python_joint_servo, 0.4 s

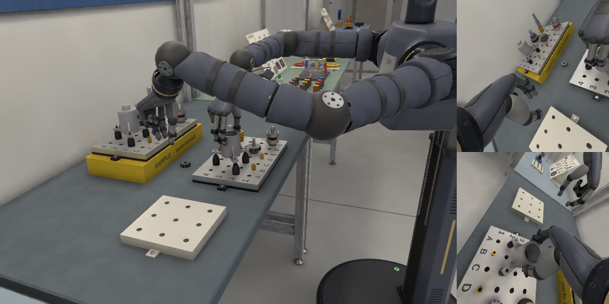R joints 93 10 -93 79 87 -52 11, 562 116 120, -2 -1 -100, 49 87 -2, 49, tips 16 15 124, 23 79 125, 6 78 125, -10 43 56, -22 42 51. L joints 80 38 -52 56 85 -80 -33, 690 300 191, 0 0 -100, -70 71 0, 31, tips 15 -23 124, 24 -69 125, 6 -70 125, -10 -40 66, -22 -39 59. Torso joints 674. Base. Camera 425 1098 504, 13 -91 -40, -99 -12 -4
right.servo_j([1.617, 0.174, -1.629, 1.382, 1.527, -0.909, 0.189])
right.gripper.move(0.049)
right.move_thumb(0.016, 0.015, 0.124)
right.move_index(0.023, 0.079, 0.125)
right.move_middle(0.006, 0.078, 0.125)
right.move_ring(-0.010, 0.043, 0.056)
right.move_little(-0.022, 0.042, 0.051)
left.servo_j([1.403, 0.671, -0.905, 0.977, 1.484, -1.404, -0.582])
left.gripper.move(0.031)
left.move_thumb(0.015, -0.023, 0.124)
left.move_index(0.024, -0.069, 0.125)
left.move_middle(0.006, -0.070, 0.125)
left.move_ring(-0.010, -0.040, 0.066)
left.move_little(-0.022, -0.039, 0.059)
torso.move(0.674)
base.move(0.000, 0.000, 0.000)

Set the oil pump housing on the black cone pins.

right.servo_j([1.608, 0.176, -1.633, 1.385, 1.516, -0.901, 0.192])
right.gripper.move(0.034)
right.move_thumb(0.017, 0.041, 0.119)
right.move_index(0.022, 0.065, 0.123)
right.move_middle(0.006, 0.066, 0.122)
left.move_ring(-0.010, -0.040, 0.065)
left.move_little(-0.022, -0.039, 0.060)
